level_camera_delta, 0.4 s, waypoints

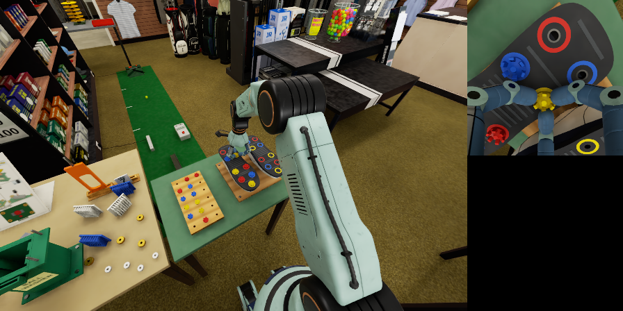R 12 642 561, -6 100 -4, 62 7 78, 19, tips 0 -18 133, 15 7 132, -14 9 132. Base. Camera 773, 0 76 66, 100 0 0

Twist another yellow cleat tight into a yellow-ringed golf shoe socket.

R498496500496568497485t500508494i488494492m511489490 B500500500
